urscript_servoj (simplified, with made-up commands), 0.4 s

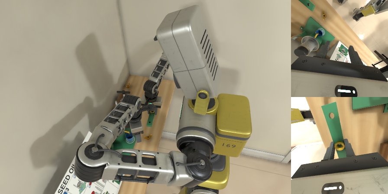R joints 78 65 -112 129 -116 69 -21, 296 -240 63, 0 0 -100, 100 2 0, 30. L joints 113 20 -105 123 106 -73 125, 297 28 242, 0 0 -100, -46 89 0, 60. Torso joints 466. Base. Camera 79 511 1049, 21 -64 -74, -97 -24 -7
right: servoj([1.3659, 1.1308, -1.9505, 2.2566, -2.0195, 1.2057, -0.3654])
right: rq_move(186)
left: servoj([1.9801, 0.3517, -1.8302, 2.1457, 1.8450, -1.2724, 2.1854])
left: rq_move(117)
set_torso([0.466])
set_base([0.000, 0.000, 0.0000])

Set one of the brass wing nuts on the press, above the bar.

right: servoj([1.5406, 0.9843, -1.8286, 2.2223, -1.7578, 1.3591, -0.3158])
right: rq_move(255)
left: servoj([1.9790, 0.3477, -1.8308, 2.1451, 1.8431, -1.2710, 2.1887])
set_base([0.000, 0.000, 0.0002])
